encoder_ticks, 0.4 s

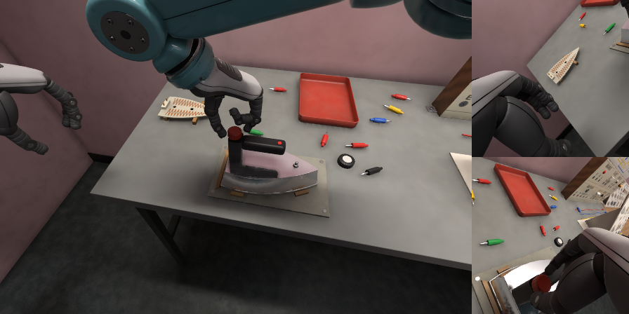R joints 134 -3 -109 84 108 -109 158, 499 -36 932, 0 0 -100, 17 -99 0, 18, tips 15 24 124, 16 70 125, 6 44 74. L joints 80 62 -36 128 78 -90 32, 489 246 960, 1 0 -100, -91 42 0, 42, tips 15 -18 124, 24 -75 125, 6 -75 125. Torso joints 159. Base. Camera 213 -8 1205, 63 -7 -77, -10 -99 0
3573,2013,802,3007,3274,810,3843,18,15,24,124,16,70,125,6,44,74,2953,2758,1639,3508,2932,1022,2407,42,15,-18,124,24,-75,125,6,-75,125,159,0,0,2048

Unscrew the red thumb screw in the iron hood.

3537,2018,826,3006,3240,792,3850,10,16,30,124,16,65,125,6,44,74,2943,2760,1636,3509,2926,1030,2406,43,15,-18,124,24,-76,125,6,-75,125,163,0,0,2048
